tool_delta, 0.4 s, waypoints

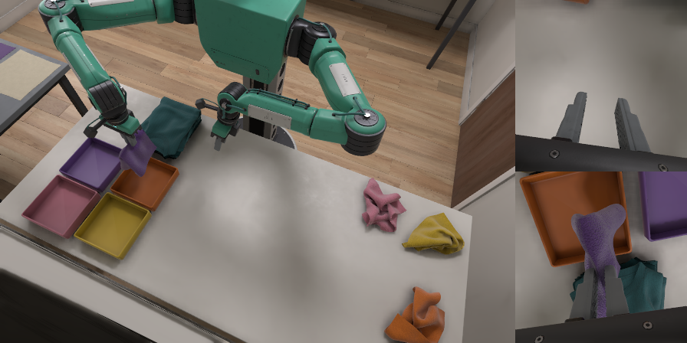R -387 847 598, 0 100 1, -90 0 43, 9. L -93 866 611, -23 97 -9, 37 18 91, 32. Base. Camera 1049, 3 86 50, 100 -4 0

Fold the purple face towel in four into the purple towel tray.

R530480525500501500498 L500500500 B500499500
